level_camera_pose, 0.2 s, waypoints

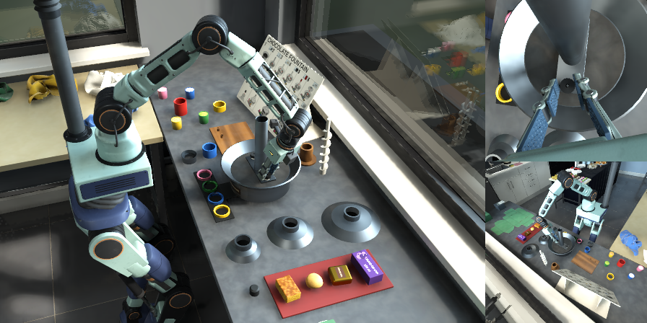R 80 1106 1354, -28 91 32, 76 1 64, 29. Base. Camera 1971, 0 62 79, 100 0 0
R520776589472591532576501564029 B500500500

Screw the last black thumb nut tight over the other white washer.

R521776587473591532577501564029
